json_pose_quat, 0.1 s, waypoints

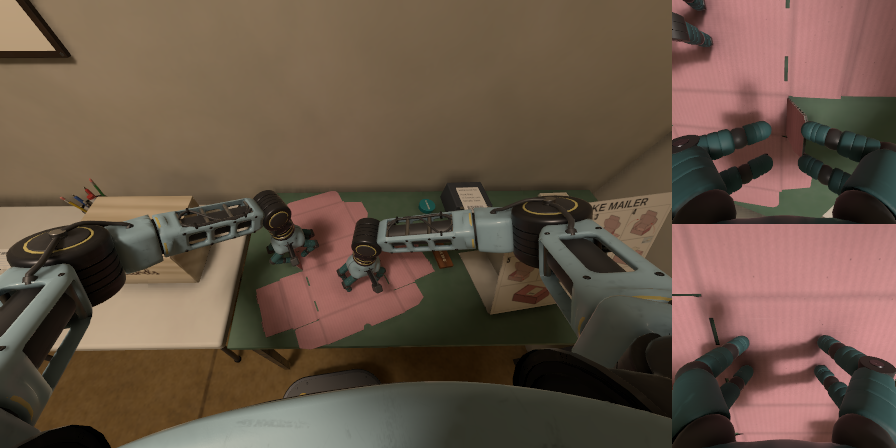R 398 -118 15, 0 0 -100, -23 97 0, 70, tips 19 -43 130, 19 42 129, -19 42 129, -19 -43 129. L 476 55 61, 3 -13 -99, -24 96 -14, 24, tips 19 22 107, 19 -19 107, -19 -18 107, -19 21 107. Base. Head -8 55. Camera 119 -8 703, 57 -8 -82, -14 -99 0
{"right": {"position": [0.398, -0.118, 0.015], "rotation": [0.000, 0.116, -0.993, 0.001], "gripper": 0.070, "thumb": [0.019, -0.043, 0.130], "index": [0.019, 0.042, 0.129], "middle": [-0.019, 0.042, 0.129], "ring": [-0.019, -0.043, 0.129]}, "left": {"position": [0.476, 0.055, 0.061], "rotation": [0.009, -0.120, 0.990, -0.067], "gripper": 0.024, "thumb": [0.019, 0.022, 0.107], "index": [0.019, -0.019, 0.107], "middle": [-0.019, -0.018, 0.107], "ring": [-0.019, 0.021, 0.107]}, "base": [0.000, 0.000, 0.000], "head": [-0.137, 0.960]}

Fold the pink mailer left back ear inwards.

{"right": {"position": [0.397, -0.119, 0.006], "rotation": [-0.002, 0.118, -0.993, -0.002], "gripper": 0.071, "thumb": [0.019, -0.041, 0.130], "index": [0.019, 0.045, 0.130], "middle": [-0.019, 0.045, 0.130], "ring": [-0.019, -0.043, 0.130]}, "left": {"position": [0.489, 0.002, 0.051], "rotation": [0.009, -0.116, 0.991, -0.069], "thumb": [0.019, 0.020, 0.107], "index": [0.019, -0.020, 0.108], "middle": [-0.019, -0.020, 0.108], "ring": [-0.019, 0.019, 0.108]}, "base": [0.000, 0.001, 0.000], "head": [-0.136, 0.960]}
